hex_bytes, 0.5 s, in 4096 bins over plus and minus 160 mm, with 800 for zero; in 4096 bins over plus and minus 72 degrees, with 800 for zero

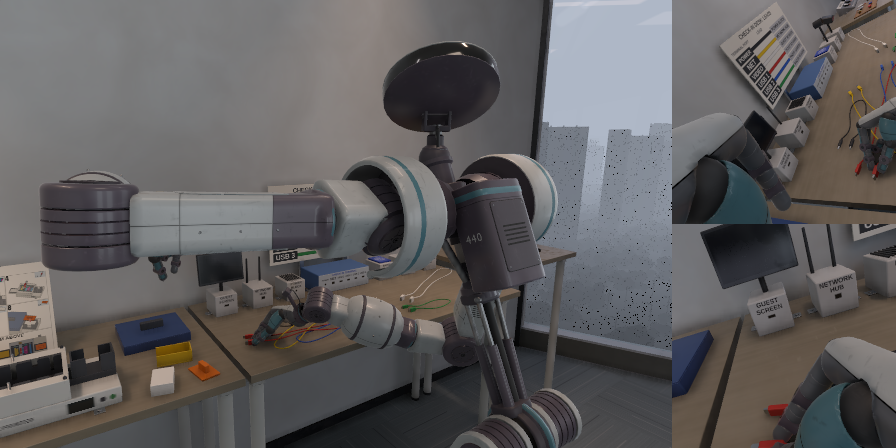R -247 608 1270, -71 68 -20, -24 3 97, 0, tips 24 43 154, 25 69 156, 9 55 93. L -448 335 1105, 0 98 18, -31 17 -94, 9, tips 21 -38 153, 24 -79 155, 8 -54 93. Base. Camera 1425, 0 18 98, 100 0 0

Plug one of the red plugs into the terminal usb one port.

8138027E2800800800FFF82591279E83C6F47828017F379B800800800800800800ECD800800800800800800800800800800800800
